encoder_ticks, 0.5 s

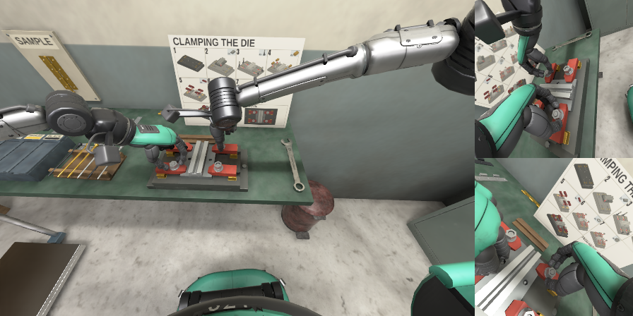R joints 121 23 -115 111 65 -66 94, 496 9 84, 0 -1 -100, 100 5 0, 25, tips 15 27 125, 24 67 126, 6 68 126, -10 42 58, -22 41 52. L joints 111 70 -108 127 91 -46 -1, 429 141 83, 0 1 -100, -55 83 0, 24, tips 14 -28 124, 23 -67 125, 6 -66 125, -10 -43 56, -22 -42 51. Torso joints 230. Base. Camera 143 -8 427, 64 -7 -76, -9 -100 1
3421,2307,738,3307,2786,1299,3113,25,15,27,125,24,67,126,6,68,126,-10,42,58,-22,41,52,3315,2848,823,3489,3080,1520,2035,24,14,-28,124,23,-67,125,6,-66,125,-10,-43,56,-22,-42,51,230,0,0,2048

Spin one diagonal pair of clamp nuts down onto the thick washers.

3385,2440,743,3266,3034,1620,2324,27,15,26,125,24,68,126,6,68,126,-10,42,63,-21,39,59,3306,2785,837,3611,2673,1284,2848,26,14,-27,124,23,-67,125,6,-67,125,-10,-40,65,-21,-40,59,230,0,0,2048
